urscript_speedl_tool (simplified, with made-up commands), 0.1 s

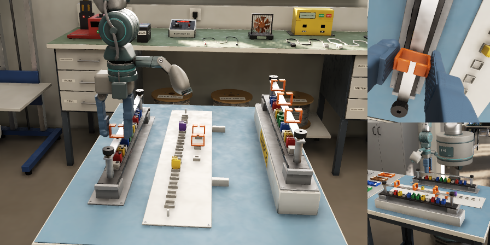R -138 397 913, 0 100 0, 100 0 -6, 37. Base. Camera 504, 0 38 93, 100 -1 0

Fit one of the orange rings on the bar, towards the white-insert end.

speedl(in_tool([0.000, -0.004, 0.036, 0.00, 0.00, 0.00]), a=5)
rq_move(178)
set_base([0.000, 0.000, 0.00])
